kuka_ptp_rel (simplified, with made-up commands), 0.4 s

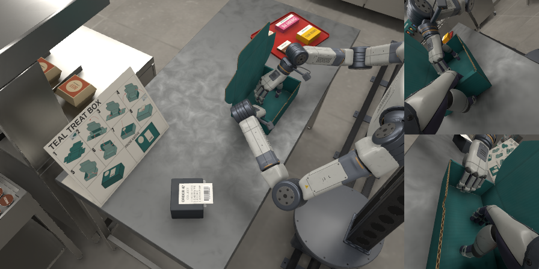R joints 36 27 -44 102 52 -71 -11, 522 -51 857, 1 0 -100, 52 86 0, 68, tips 15 6 125, 21 88 125, 4 89 125, -12 88 122, -27 91 109. L joints 36 30 -36 94 76 -86 -56, 501 118 856, 0 0 -100, 6 100 0, 3, tips 16 -45 122, 20 -63 124, 4 -64 124, -13 -64 121, -29 -64 109. Torso joints 708. Base. Camera 229 964 2010, 31 -50 -81, -85 -53 0

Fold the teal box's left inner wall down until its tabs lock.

R: PTP_REL {A1 -0.03, A2 0.03, A3 0.02, A4 -0.04, A5 0.04, A6 0.06, A7 -0.07}
R: GRIP(52.8)
R: SET_middle({middle_x -1.1, middle_y -1.0, middle_z -0.1})
L: PTP_REL {A1 0.02, A2 -0.38, A3 -0.39, A4 0.46, A5 -0.93, A6 0.48, A7 0.75}
L: GRIP(3.7)
L: SET_thumb({thumb_x -5.9, thumb_y 35.3, thumb_z 21.2})
L: SET_index({index_x 0.1, index_y -20.0, index_z 6.9})
L: SET_middle({middle_x -0.5, middle_y -10.9, middle_z 3.3})
L: SET_ring({ring_x -0.6, ring_y -6.9, ring_z 1.7})
L: SET_little({little_x -1.1, little_y -4.2, little_z 0.7})
